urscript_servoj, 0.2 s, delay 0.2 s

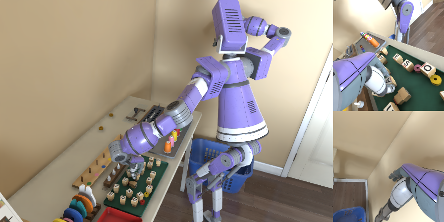R joints 23 114 18 111 102 -64 29, 452 -355 441, 0 0 -100, 100 0 0, 96, tips 15 -12 123, 21 106 124, 4 106 125, -13 107 122. L joints 127 124 -136 61 125 -85 -143, 9 588 39, 0 0 -100, -31 95 0, 7, tips 15 -32 124, 15 -64 125, 6 -44 71, -10 -40 63. Torso joints 462. Base. Camera -760 1061 893, 68 -55 -48, -59 -80 8
servoj([0.3992, 1.9948, 0.3102, 1.9311, 1.7832, -1.1164, 0.5084]) # right
rq_move(0) # right
set_thumb([0.015, -0.012, 0.123]) # right
set_index([0.021, 0.106, 0.124]) # right
set_middle([0.004, 0.106, 0.125]) # right
set_ring([-0.013, 0.107, 0.122]) # right
servoj([2.2193, 2.1708, -2.3732, 1.0627, 2.1783, -1.4837, -2.5022]) # left
rq_move(238) # left
set_thumb([0.015, -0.032, 0.124]) # left
set_index([0.015, -0.064, 0.125]) # left
set_middle([0.006, -0.044, 0.071]) # left
set_ring([-0.010, -0.040, 0.063]) # left
set_torso([0.462])
set_base([0.000, 0.000, 0.0000])

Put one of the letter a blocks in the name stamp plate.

servoj([0.3989, 1.9943, 0.3099, 1.9304, 1.7832, -1.1163, 0.5076]) # right
servoj([2.0468, 2.2191, -2.1669, 1.2330, 2.1855, -1.5092, -2.4005]) # left
rq_move(255) # left
set_thumb([0.017, -0.049, 0.118]) # left
set_index([0.017, -0.047, 0.119]) # left
set_middle([0.006, -0.044, 0.067]) # left
set_ring([-0.010, -0.040, 0.059]) # left
